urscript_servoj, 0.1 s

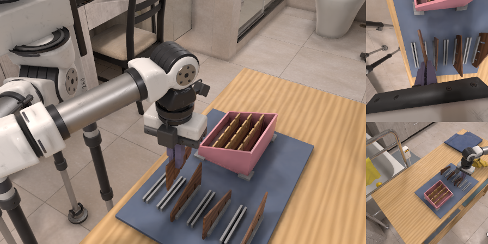R joints 62 102 -70 130 -69 97 -31, 578 34 120, 0 0 -100, 97 22 0, 3. Torso joints 573. Camera 886 -353 640, -46 61 -64, 80 60 0
servoj([1.0784, 1.7734, -1.2297, 2.2719, -1.1968, 1.6918, -0.5440])
rq_move(248)
set_torso([0.573])

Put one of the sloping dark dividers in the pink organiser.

servoj([0.9090, 1.8068, -1.1864, 2.1846, -1.1555, 1.7347, -0.7159])
rq_move(255)
